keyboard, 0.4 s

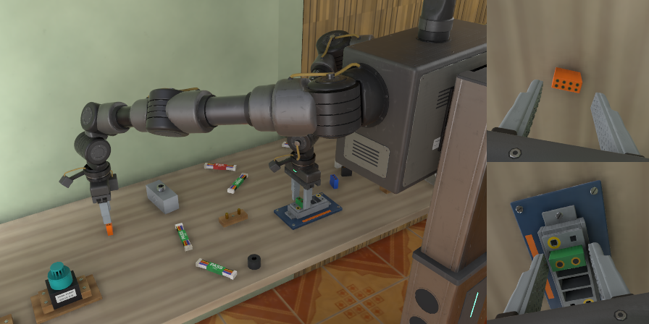R 145 806 1141, 0 100 0, -49 0 87, 44. L -404 791 1080, 0 100 0, -26 0 97, 52. Base. Camera 858, -1 51 86, 100 3 0

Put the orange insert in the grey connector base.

L> f27 s1
